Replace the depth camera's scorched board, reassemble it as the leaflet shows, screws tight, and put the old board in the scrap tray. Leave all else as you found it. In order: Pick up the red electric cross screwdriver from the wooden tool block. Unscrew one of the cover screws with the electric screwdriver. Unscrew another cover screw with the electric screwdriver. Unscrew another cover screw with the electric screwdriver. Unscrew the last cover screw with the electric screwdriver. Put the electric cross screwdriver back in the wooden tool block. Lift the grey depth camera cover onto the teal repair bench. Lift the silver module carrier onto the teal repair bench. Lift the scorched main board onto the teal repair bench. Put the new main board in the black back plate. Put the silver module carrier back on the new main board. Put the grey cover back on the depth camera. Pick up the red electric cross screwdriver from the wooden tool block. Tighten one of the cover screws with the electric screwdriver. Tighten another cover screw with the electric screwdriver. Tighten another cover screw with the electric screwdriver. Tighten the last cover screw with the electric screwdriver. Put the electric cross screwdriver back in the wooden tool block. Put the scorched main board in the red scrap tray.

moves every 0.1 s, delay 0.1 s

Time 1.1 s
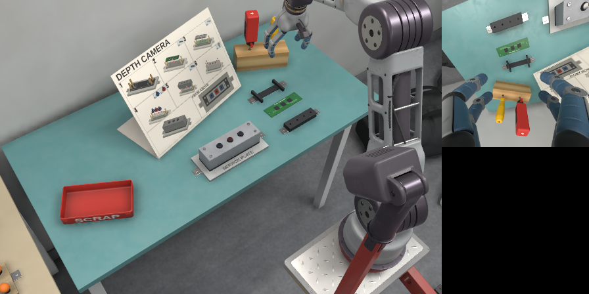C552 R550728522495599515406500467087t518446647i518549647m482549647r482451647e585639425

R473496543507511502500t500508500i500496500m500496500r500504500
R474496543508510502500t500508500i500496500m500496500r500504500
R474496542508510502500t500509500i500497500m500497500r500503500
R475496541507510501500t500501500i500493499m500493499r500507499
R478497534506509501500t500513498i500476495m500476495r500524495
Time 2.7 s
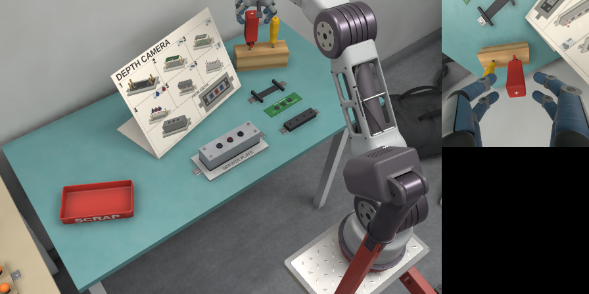C552 R530731558498594535400500496062t518461647i518539647m482539647r482461647e570660450

R499536514t500505499i500493499m500493499r500507499
R500529511500500500500t500516497i500477496m500477496r500523496
R500521508t500501500i500499500m500499500r500501500
R500514505t500498501
R500514504m500509502r500492502
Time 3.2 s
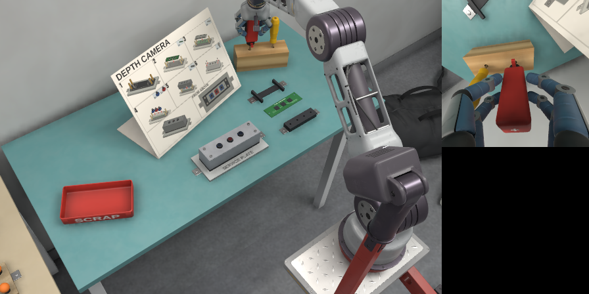C552 R529747564498594535400500496037t518472645i518525645m482528645r482473645e567669457

R500507503m500504501
R500502501r500499500
hold
Rt500502500i500498500m500498500r500502500
R500500500t500505500i500495500m500495500r500505500
Rt500505500m500495500
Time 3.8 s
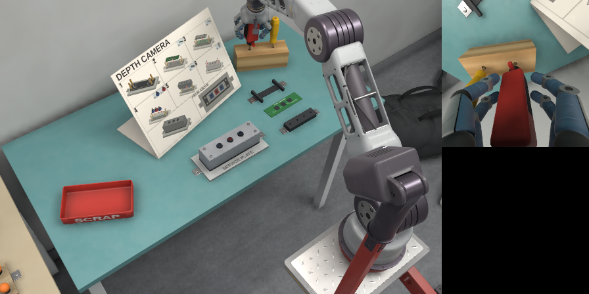C552 R529751565498594534400500496051t518467647i518534646m482534647r482466647e567671459

Rt500505500i500495500m500494500r500505500
Rt500505500i500495500m500494500r500505500
Rt500505500i500495500m500499500r500505500
Rt500506500i500495500r500505500
Rt500506500i500496500r500505500
